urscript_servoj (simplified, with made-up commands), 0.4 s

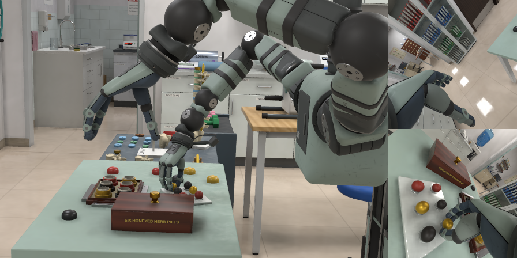R joints 140 54 1 113 2 -15 -93, 436 -294 25, -1 0 -100, 60 80 -1, 24, tips 13 19 104, 20 55 106, 5 56 106, -8 34 55. L joints 167 61 41 103 74 -15 -54, 468 377 309, 0 0 -100, -100 0 0, 81, tips 13 10 103, 18 -89 104, 3 -89 105, -11 -90 102. Torso joints 676. Base. Camera 329 1215 482, 3 -98 -19, -100 -4 3
right: servoj([2.4394, 0.9411, 0.0176, 1.9714, 0.0436, -0.2602, -1.6317])
right: rq_move(179)
right: set_thumb([0.013, 0.019, 0.104])
right: set_index([0.020, 0.055, 0.106])
right: set_middle([0.005, 0.056, 0.106])
right: set_ring([-0.008, 0.034, 0.055])
left: servoj([2.9112, 1.0691, 0.7200, 1.7912, 1.2873, -0.2575, -0.9497])
left: rq_move(0)
left: set_thumb([0.013, 0.010, 0.103])
left: set_index([0.018, -0.089, 0.104])
left: set_middle([0.003, -0.089, 0.105])
left: set_ring([-0.011, -0.090, 0.102])
set_torso([0.676])
set_base([0.000, 0.000, 0.0000])

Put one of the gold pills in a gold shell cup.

right: servoj([2.4665, 0.9370, 0.0105, 1.9772, 0.0525, -0.2696, -1.6224])
right: rq_move(245)
right: set_thumb([0.013, 0.023, 0.104])
right: set_index([0.020, 0.049, 0.105])
right: set_middle([0.005, 0.051, 0.105])
right: set_ring([-0.008, 0.034, 0.054])
set_base([0.000, 0.000, 0.0001])
